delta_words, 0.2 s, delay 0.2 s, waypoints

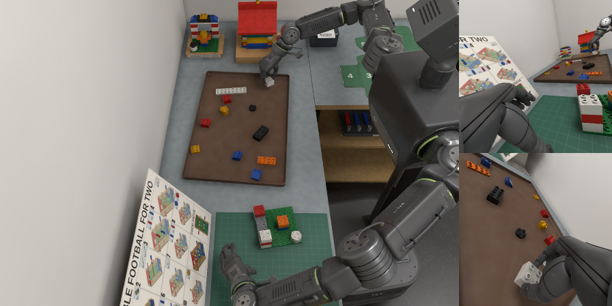R 112 1032 1158, 0 100 1, -87 0 -49, 15, tips 13 20 104, 12 57 105, 6 37 59, -8 34 53, -18 33 48. L -9 1027 409, 20 81 55, 66 30 -69, 81, tips 13 10 103, 18 -89 104, 3 -90 105, -11 -90 102, -24 -88 86. Base. Camera 1093, -4 79 61, 100 5 0

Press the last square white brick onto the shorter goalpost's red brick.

R left 13 up 19 near 109 cw 4 close 14t503529489i506470487m500500496r500500498l500500498 L near 1 tipaway 0t500500500i500500500 B500499500
